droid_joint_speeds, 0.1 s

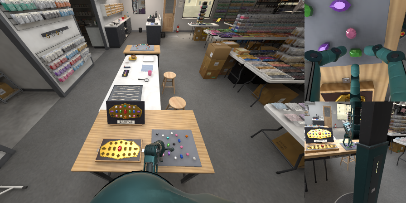R joints 23 -11 117 -21 -71 -147, 331 -147 33, 0 0 -100, -57 82 0, 40, tips 0 -28 152, 24 14 152, -24 14 152. Torso joints 791. Base. Head -19 45. Camera 107 -27 833, 67 -23 -71, -33 -94 0

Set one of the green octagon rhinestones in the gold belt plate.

[0.01, 0.00, -0.14, -0.01, 0.13, 0.05, 0.88, 0.000, 0.024, 0.001, -0.018, -0.011, 0.001, 0.018, -0.011, 0.001, 0.000, 0.000, 0.000, 0.00, 0.00, 0.00]
